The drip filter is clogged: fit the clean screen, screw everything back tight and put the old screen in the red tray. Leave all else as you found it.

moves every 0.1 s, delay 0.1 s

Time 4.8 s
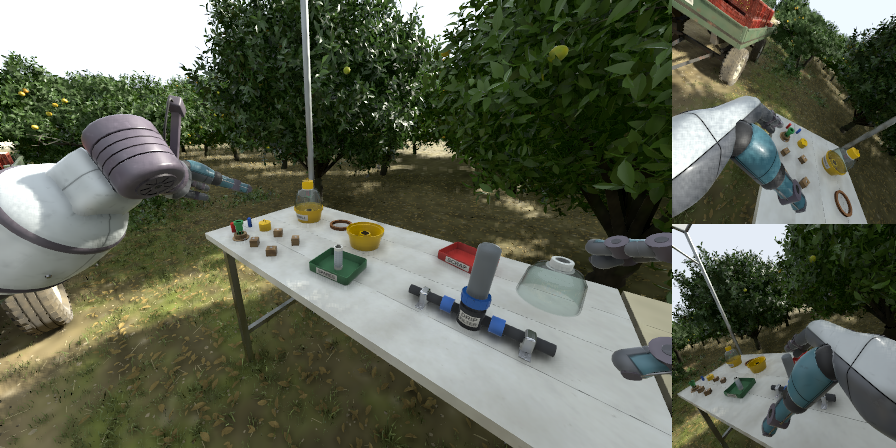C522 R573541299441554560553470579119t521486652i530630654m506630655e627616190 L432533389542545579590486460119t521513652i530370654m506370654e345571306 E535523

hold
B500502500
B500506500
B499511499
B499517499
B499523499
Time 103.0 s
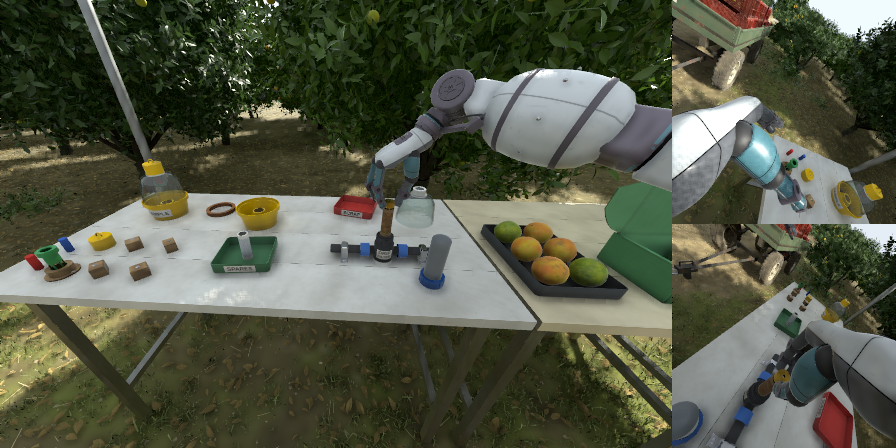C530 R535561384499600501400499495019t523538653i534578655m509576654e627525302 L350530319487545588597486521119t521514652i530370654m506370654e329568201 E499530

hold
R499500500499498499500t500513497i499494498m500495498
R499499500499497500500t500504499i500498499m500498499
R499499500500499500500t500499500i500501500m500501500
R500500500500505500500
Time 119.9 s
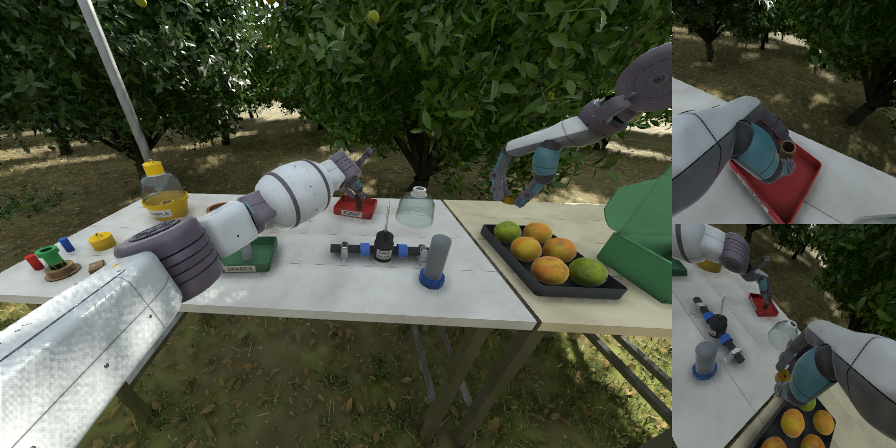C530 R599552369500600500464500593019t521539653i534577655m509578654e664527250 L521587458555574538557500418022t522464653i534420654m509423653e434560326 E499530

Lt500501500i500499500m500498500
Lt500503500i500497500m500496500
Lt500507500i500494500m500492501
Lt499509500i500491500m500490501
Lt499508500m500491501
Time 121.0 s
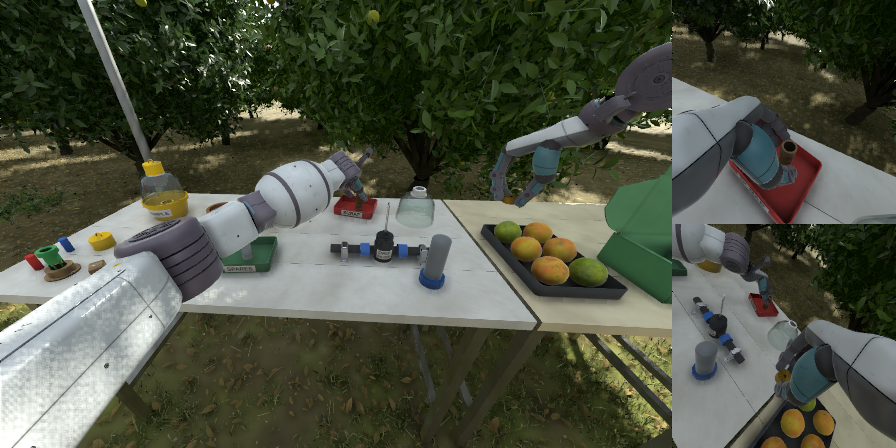C530 R599552369500600500464500593019t521539653i534577655m509578654e664526250 L521587458555575538557500418046t521475653i534409655m509409655e434560326 E499530

L490468492t500501500i500499500m500499500
L481461484500499500500t500504500i500496500m500495500e472485498
L473465476500498500500t500507500i500493500m500493500e461487495
L464475467500497500500e449494489
L457485459499496500500e443501484
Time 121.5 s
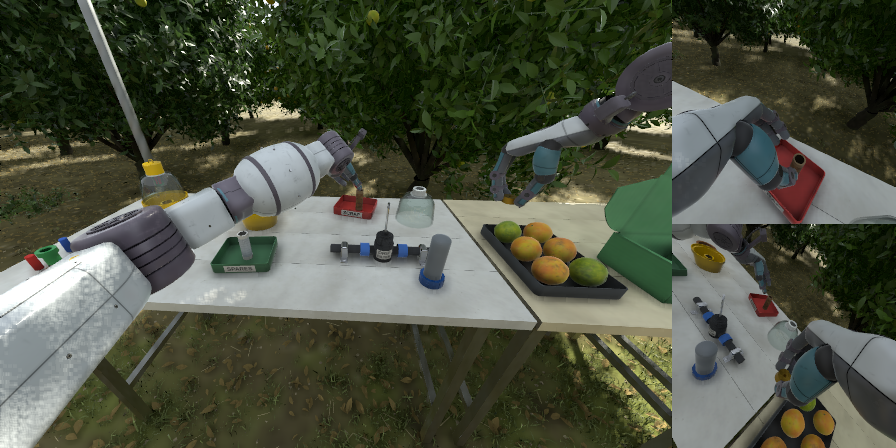C530 R599552369500600500464500593019t521539653i534577655m509578654e664526250 L512572450554574540559501419056t521480653i534404655m509404655e423555325 E499530

L453491455499495500500e441504480
L453491454499495500500e443503478
L454491454499496500500e446501476
L454492454499496500500e449500474
L453493454499495500500e450499471
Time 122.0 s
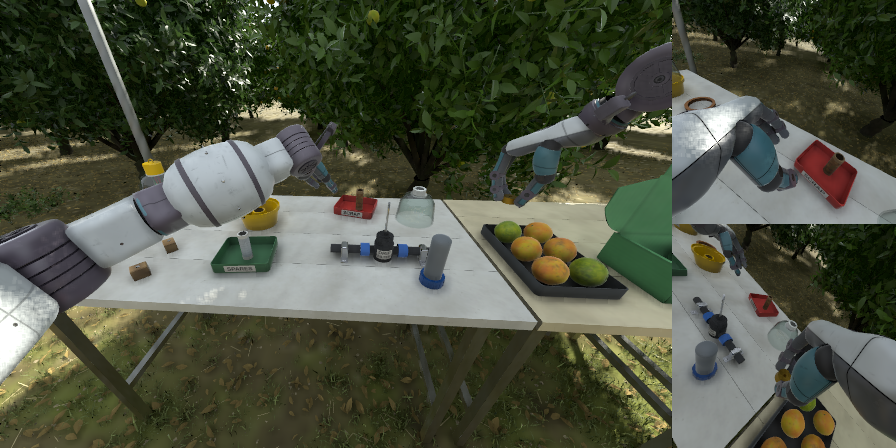C530 R599552369500600500464500593019t521539653i534577655m509578654e664527250 L488566427550574545566501425060t521482653i534402655m509402655e394556315 E499530

R500500500 L453496454498495500500e452499469
L453497454498496500500e454499467
L453497454499496500500e456499465
L452498454499495500500e457498462
L452500454499495500500e458498459
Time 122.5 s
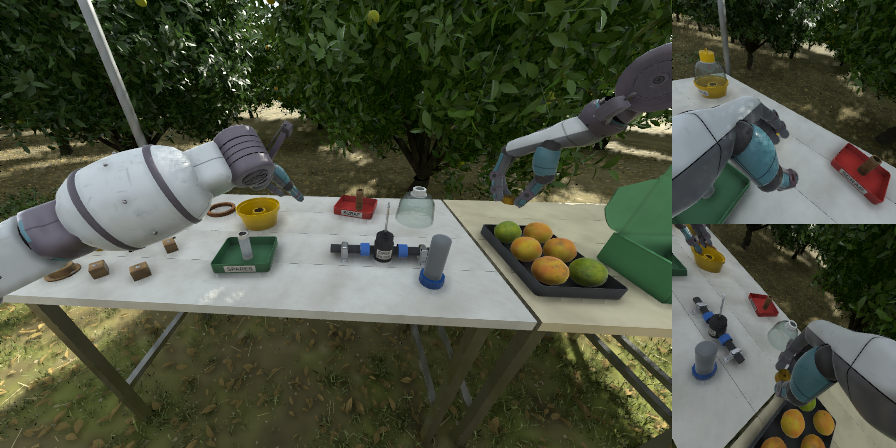C530 R599553369500600500464500593019t521539653i534577655m509578654e664526250 L464563404546574550573501431060t521482653i534402655m509402655e369556299 E499530

L453502454498495500500e460496457
L453503454498495500500e461496454
L453502454499495500500e462494450
L454505455499495500500e465494448
L460512463499495500500e473496454
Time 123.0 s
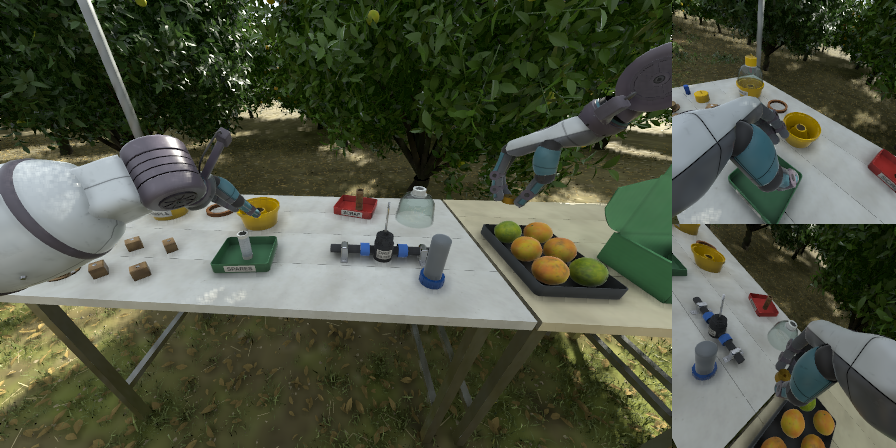C530 R599552369500600500464500593019t521539653i534577655m509578654e664526250 L439564380542574553579500438060t521482653i534402655m509402655e348554276 E499530

L470520474499496500500
L487527492
L501526505
L505518508
hold
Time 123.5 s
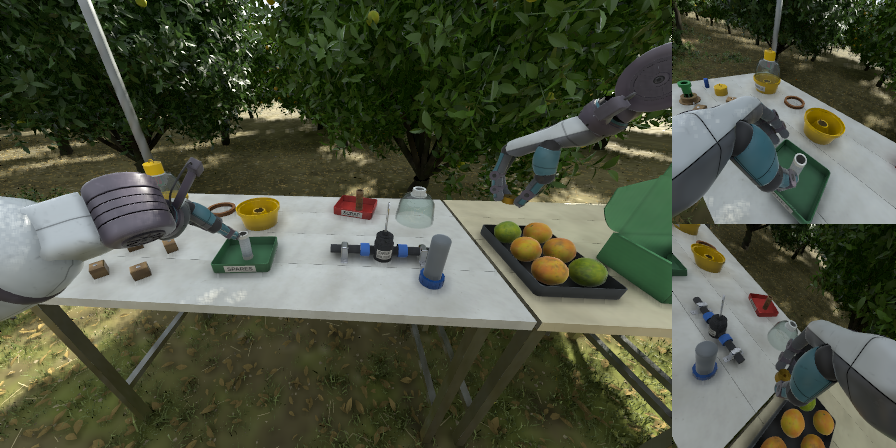C530 R599552369500600500464500593019t521539653i534577655m509578654e664526250 L430574373539574555581500442060t521482653i534402655m509402655e340556261 E499530

hold
hold
hold
L504510506t500496500i500502500m500502500
L508520512t500493500i500505500m500505500
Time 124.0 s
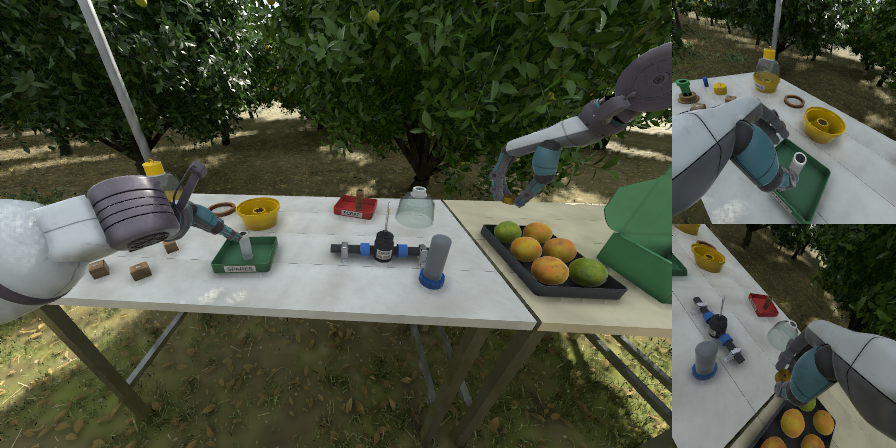C530 R599552370500600500464500593019t521539653i534577655m509578654e664527250 L430575374539574555581500442060t521482653i534402655m509402655e340557262 E499530

L509523514i500505500m500505500e509510513
L507519513t500496500i500505500m500505500e507506511
L507514510t500501500i500501500m500501500
L506512508t500496499i500502499m500502499
L503507505t499500500i500502500m500502500
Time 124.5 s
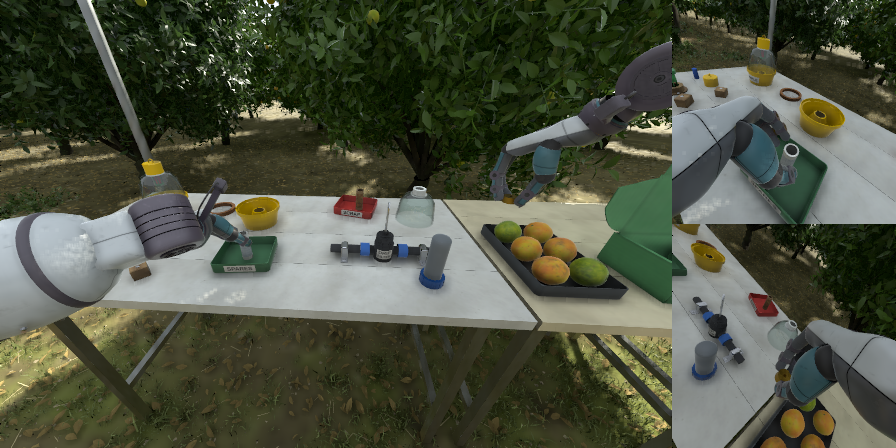C530 R599552369500600500464500593019t521539653i534577655m509578654e664526250 L435585380539574554581500442048t521476653i534408655m509408655e343561267 E499530

L502503502t500499500i500501500m500501500
Lt501495499i500503500m500503499
Lt500498500i500502500m500502500
Lt500496500i500505500m500505500
Lt500494501i500507501m500508501
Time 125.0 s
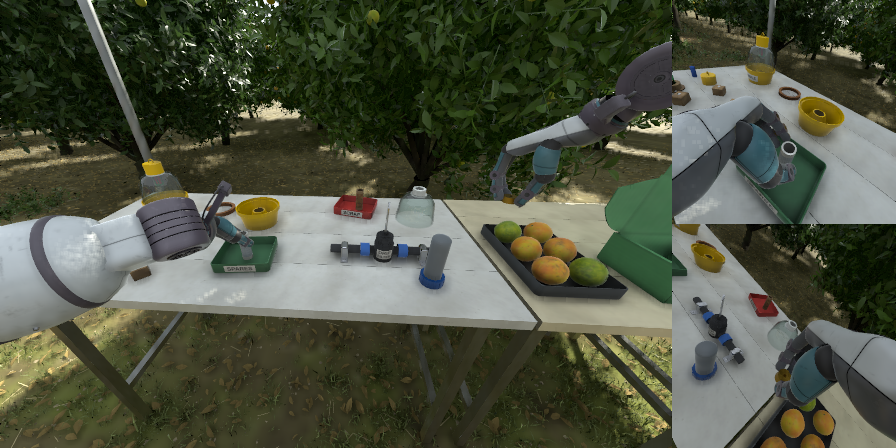C530 R599552369500600500464500593019t521539653i534577655m509578654e664526250 L435586381539574554581500442040t521472653i534411654m509411654e344562269 E499530

Lt500491500i500510500m500510500
Lt500490500i500511500m500511500
Lt500495500i500506500m500505500
Lt500501500i500501500m501500500
Lt501496499i499503499m500500499
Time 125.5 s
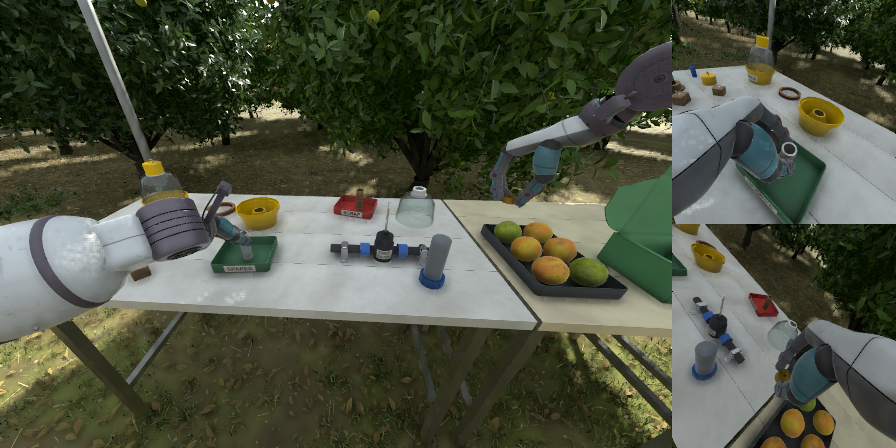C530 R599552369500600500464500593019t521539653i534577655m509578654e664526250 L435586381539574554581500442021t521464654i534421655m509424655e344562269 E499530

Lt501490497i499506498m500503498
Lt502487496i499507497m499505497
hold
Lt502488497i499509498m500506499
Lm500506499
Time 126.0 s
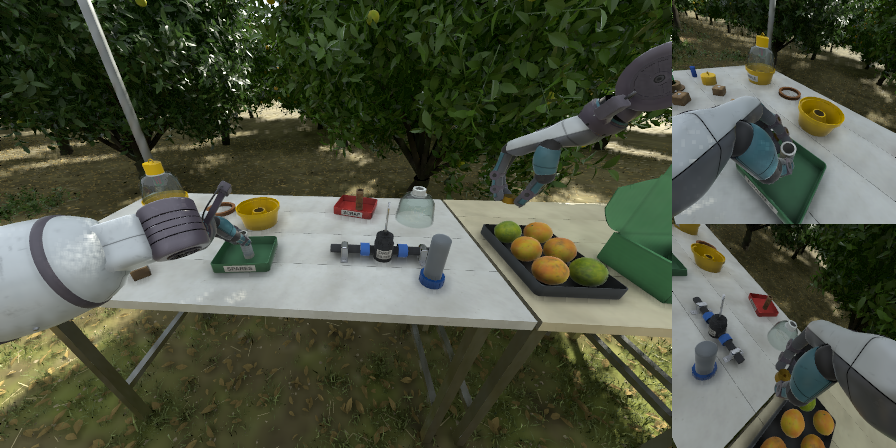C530 R599552369500600500464500593019t521539653i534577655m509578654e664526250 L435586381539574554581500442019t521462652i534421654m508424653e344562269 E499530

hold
hold
L500489500
L500475500
L500458500e501483506
